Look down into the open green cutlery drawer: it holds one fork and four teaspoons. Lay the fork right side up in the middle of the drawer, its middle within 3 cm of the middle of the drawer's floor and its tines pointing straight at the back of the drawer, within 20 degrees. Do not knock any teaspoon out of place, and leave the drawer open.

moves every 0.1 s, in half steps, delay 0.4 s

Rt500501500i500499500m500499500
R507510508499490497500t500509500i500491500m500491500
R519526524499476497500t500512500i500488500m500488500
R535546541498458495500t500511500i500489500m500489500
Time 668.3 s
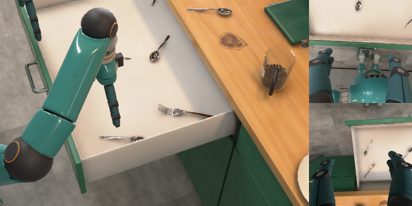C553 R474735438500600500463500593126t500425646i512574647m488574647e441713381 L417743514500600500537500407126t500575645i512426647m488426647e370715564

R548564558496438491500t500508499i500490499m500490499
R556574564495426488500t500506500i500489500m500489500
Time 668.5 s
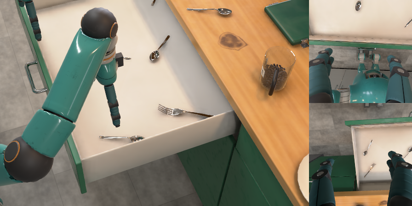C553 R474736438500600500462500592126t500426646i512573647m488573647e441713381 L417743514500600500537500407126t500575645i512426647m488426647e370715564

R560578566493422487500t500506500i500489500m500489500
R559576563491420486500t500506500i500488500m500488500
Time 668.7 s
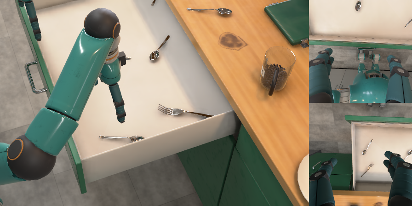C553 R477739441502600500451501587111t500435646i512563647m488563647e442714383 L417743514500600500537500407126t500575645i512426647m488426647e370715564

R558574561489418487500t500507500i500489500m500489500e519530553
R557570558486416488500t500508500i500489500m500489500e515530556
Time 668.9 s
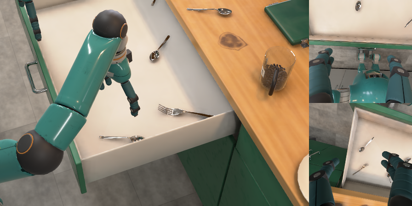C553 R482747448505600499431505572100t500440646i512557647m488557647e445716388 L417743514500600500537500407126t500575645i512426647m488426647e370715564

R555568554484416487500t500509500i500488500m500488500e515534553
R553566549482416488500t500509500i500488500m500488500e511534551
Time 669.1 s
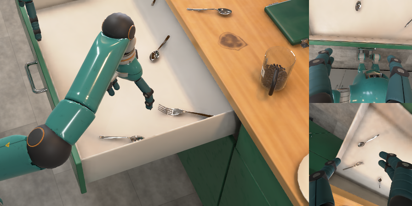C553 R489755455510599498413510548090t500443646i512551647m488551647e448720393 L417743514500600500537500407126t500575645i512426647m488426647e370715564

R553560545480416487500t500509500i500488500m500488500
R552554539477418488500t500508500i500488500m500488500
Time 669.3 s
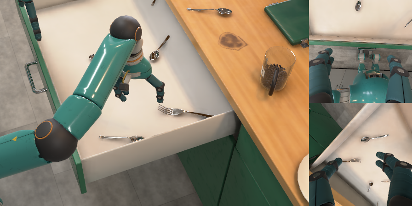C553 R496763462515599497403515518079t500447646i512544647m488544647e450724400 L417743514500600500537500407126t500575645i512426647m488426647e370715564

R547552534476418489500t500511500i500487500m500487500
R546550529474418489500t500512500i500494500m500494500
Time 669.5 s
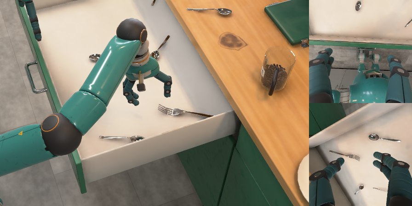C553 R502771468520598497403520485067t500453646i512537647m488537647e452728406 L417743514500600500537500407126t500575645i512426647m488426647e370715564

R546546525473420488500t500512500i500494500m500494500
R543542521470422488500t500513500
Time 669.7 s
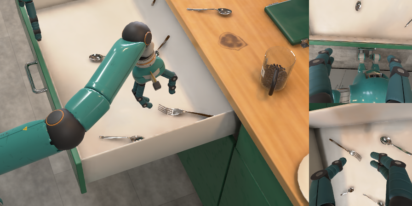C553 R508777472525597496414521454055t500458646i512530647m488530647e453731412 L417743514500600500537500407126t500575645i512426647m488426647e370715564

R540540519466422491500t500504499i500496499m500496499
R536534513465420490500t500511496i500490497m500490497
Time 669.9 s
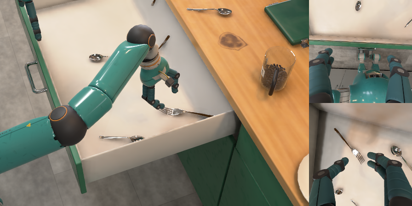C553 R513783476530595496433518428041t500464646i512522647m488522647e453735417 L417743514500600500537500407126t500575645i512426647m488426647e370715564

R535532507463422489500t500504499i500498499m500498499
R530526503466434491500t500511497i500494498m500494498
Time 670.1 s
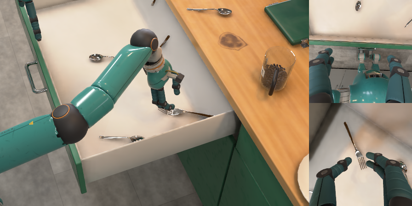C553 R518788479535593495458512410031t500472646i512520647m488520647e453739421 L417743514500600500537500407126t500575645i512426647m488426647e370715564

R521518502473450495500t500499502i500505502m500505502
R513508500484470496500t500498502
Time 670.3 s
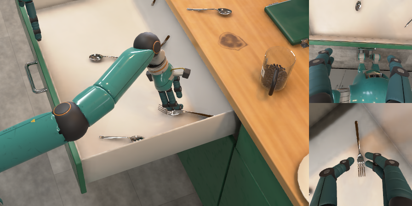C553 R522792481540592494487500401025t500476645i512518646m488518646e453742425 L417743514500600500537500407126t500575645i512426647m488426647e370715564

R505502498494488499500i500505501m500505501
R501500498498498499500i500502500m500502500
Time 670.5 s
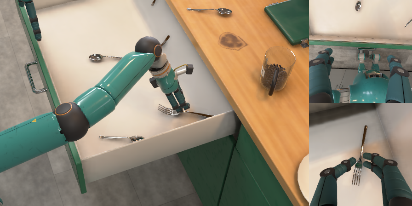C553 R526796481545589494515486402016t500481644i512514645m488514645e453745426 L417743514500600500537500407126t500575645i512426647m488426647e370715564

hold
R500500500
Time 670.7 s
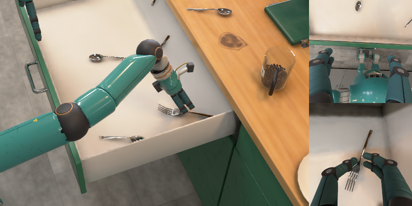C553 R528797481547588494530477407015t500483644i512515646m488515646e453747428 L417743514500600500537500407126t500575645i512426647m488426647e370715564

R501504498
R503508499500502500500
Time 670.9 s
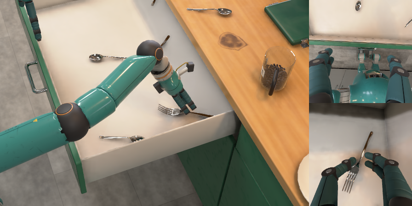C553 R529797481548588494533476409020t500481646i512518647m488518647e453747428 L417743514500600500537500407126t500575645i512426647m488426647e370715564

R504510497500504500500
R504510497500504500500
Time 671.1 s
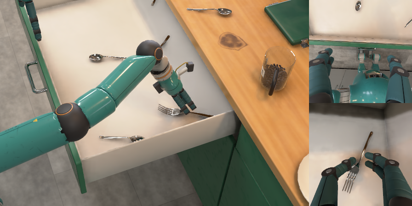C553 R529797481548587494532476409021t500481646i512518646m488518646e453747427 L417743514500600500537500407126t500575645i512426647m488426647e370715564

R502510496
R501512498500502500500
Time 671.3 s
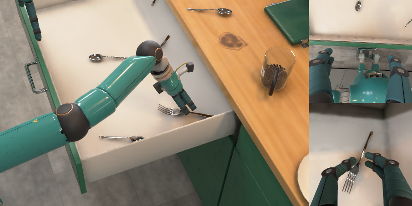C553 R529798481548587494532476408021t500481646i512518646m488518646e453747427 L417743514500600500537500407126t500575645i512426647m488426647e370715564

R500512500
R499510502
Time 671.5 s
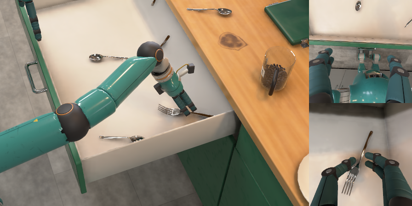C553 R529799481548587493530476408021t500481646i512518646m488518646e453748428 L417743514500600500537500407126t500575645i512426647m488426647e370715564

R500510500
R500512500
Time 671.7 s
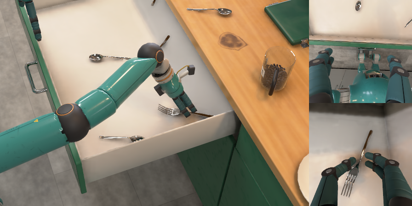C553 R529800480548587492530476408021t500481646i512518646m488518646e453748428 L417743514500600500537500407126t500575645i512426647m488426647e370715564

R500512500
R500500500
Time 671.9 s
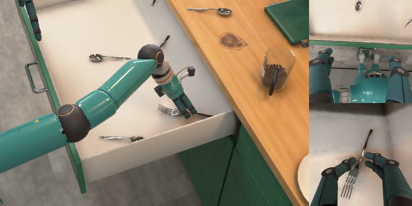C553 R529802480548587492529476408021t500481646i512518646m488518646e453749428 L417743514500600500537500407126t500575645i512426647m488426647e370715564

hold
hold
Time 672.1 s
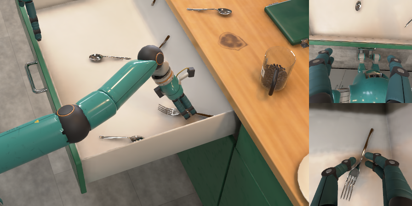C553 R529803480548587492529476408021t500481646i512518646m488518646e453749428 L417743514500600500537500407126t500575645i512426647m488426647e370715564

hold
hold
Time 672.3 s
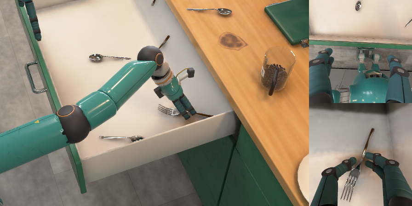C553 R529803481548587492529476408019t500482645i512518646m488518646e453750428 L417743514500600500537500407126t500575645i512426647m488426647e370715564

hold
R500502500t500503500i500498500m500498500
R500504500t500505500i500495500m500495500
Rt500505500
Rt500505500i500495500m500495500
R500504500t500505500i500495500m500495500
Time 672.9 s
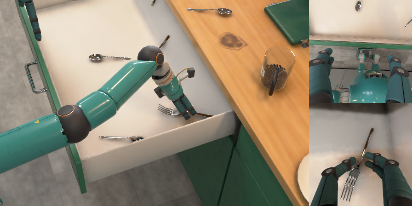C553 R529803480548587492529476408020t500481646i512518646m488518646e453750428 L417743514500600500537500407126t500575645i512426647m488426647e370715564

R500504500t500505500i500495500m500495500
Rt500505500i500495500m500495500
